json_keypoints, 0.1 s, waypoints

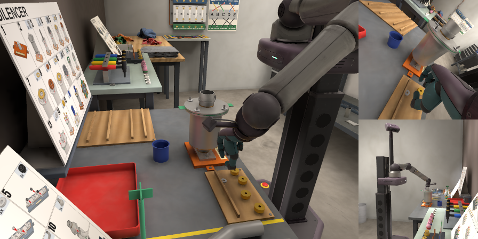R 380 327 60, 1 0 -100, 4 -100 0, 16, tips 17 25 107, 17 68 108, 7 44 74, -10 40 66, -22 39 60. Base. Camera 601 894 469, -14 -90 -42, -99 14 2
{"arm": {"points": [379.6, 326.8, 179.7, 379.6, 344.5, 59.7, 381.1, 308.7, 59.8], "thumb": [17.0, 25.0, 106.8], "index": [17.1, 68.1, 108.1], "middle": [6.5, 43.5, 74.0], "ring": [-9.7, 40.1, 65.9], "little": [-21.5, 38.9, 59.5]}, "base": [0.0, 0.0, 0.000]}

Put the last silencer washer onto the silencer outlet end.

{"arm": {"points": [379.4, 329.1, 155.7, 379.4, 347.7, 35.8, 381.0, 310.9, 35.7], "thumb": [16.0, 24.3, 106.9], "index": [17.0, 68.1, 108.1], "middle": [6.6, 43.4, 73.3], "ring": [-9.8, 40.5, 65.5], "little": [-21.1, 39.0, 59.0]}, "base": [-0.1, 0.6, 0.000]}
